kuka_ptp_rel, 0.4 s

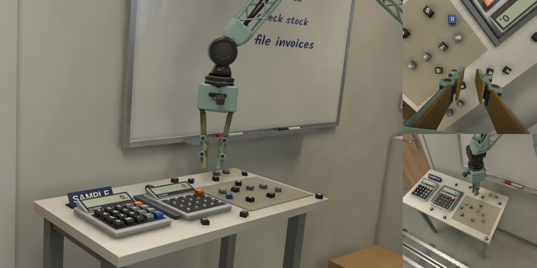R joints 39 49 96 1 35 -82, 683 -516 878, 1 0 -100, 67 -74 1, 28. Torso joints 152. Base. Camera 1763 560 1248, -68 -71 -19, -73 68 8

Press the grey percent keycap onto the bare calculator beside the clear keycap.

PTP_REL {A1 6.16, A2 0.30, A3 2.74, A4 0.44, A5 -2.77, A6 17.51}
